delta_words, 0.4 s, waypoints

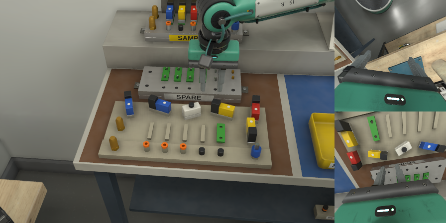R 80 577 644, 0 100 0, -99 0 11, 30. L -243 416 134, 0 100 0, -66 0 -75, 110. Base. Camera 636, -4 72 70, 100 5 0

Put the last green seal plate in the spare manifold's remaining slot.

R right 15 near 107 tipaway 0 L right 0 tipaway 0 B500500500
